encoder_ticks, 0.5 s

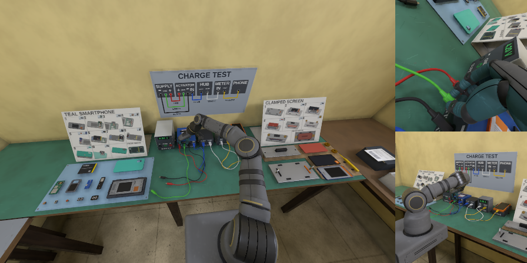R joints -157 -74 -115 64 -28 58 -72, 565 181 48, 4 0 -100, -2 100 0, 5, tips 16 30 104, 20 48 105, 4 47 104. Torso joints 514. Base. Head -6 44. Camera 18 151 690, 72 -7 -69, -10 -99 0
263,1209,741,2777,1725,2706,1228,5,16,30,104,20,48,105,4,47,104,514,0,0,2048,1982,2549

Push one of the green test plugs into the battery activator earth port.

272,1234,720,2810,1750,2677,1227,0,13,54,92,17,34,100,4,40,100,513,0,0,2048,1983,2549
